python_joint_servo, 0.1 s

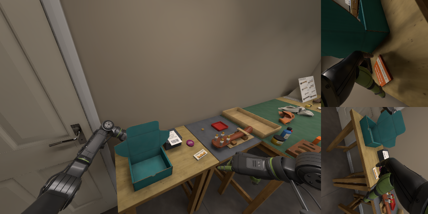R joints 60 81 -60 131 85 -51 -29, 399 -245 1012, 32 -11 -94, 33 94 1, 72, tips 15 -12 123, 16 105 124, 6 44 75, -10 40 66, -21 39 59. L joints 44 31 -19 63 86 -88 -131, 586 236 903, 58 -32 -75, 52 86 3, 79, tips 13 16 121, 22 -113 121, 6 -43 74, -10 -40 65, -22 -39 59. Torso joints 452. Base. Camera 112 13 1449, 87 13 -48, 15 -99 0
right.servo_j([1.045, 1.420, -1.046, 2.278, 1.490, -0.895, -0.504])
right.gripper.move(0.072)
right.move_thumb(0.015, -0.012, 0.123)
right.move_index(0.016, 0.105, 0.124)
right.move_middle(0.006, 0.044, 0.075)
right.move_ring(-0.010, 0.040, 0.066)
right.move_little(-0.021, 0.039, 0.059)
left.servo_j([0.761, 0.535, -0.327, 1.097, 1.503, -1.529, -2.289])
left.gripper.move(0.079)
left.move_thumb(0.013, 0.016, 0.121)
left.move_index(0.022, -0.113, 0.121)
left.move_middle(0.006, -0.043, 0.074)
left.move_ring(-0.010, -0.040, 0.065)
left.move_little(-0.022, -0.039, 0.059)
torso.move(0.452)
base.move(0.000, 0.000, 0.000)

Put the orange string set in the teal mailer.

right.servo_j([1.045, 1.421, -1.046, 2.279, 1.490, -0.894, -0.503])
right.gripper.move(0.071)
right.move_index(0.016, 0.106, 0.124)
right.move_little(-0.022, 0.039, 0.060)
left.servo_j([0.816, 0.475, -0.354, 0.967, 1.483, -1.514, -2.350])
left.gripper.move(0.081)
left.move_thumb(0.013, 0.016, 0.122)
left.move_index(0.022, -0.115, 0.120)
left.move_little(-0.021, -0.039, 0.059)
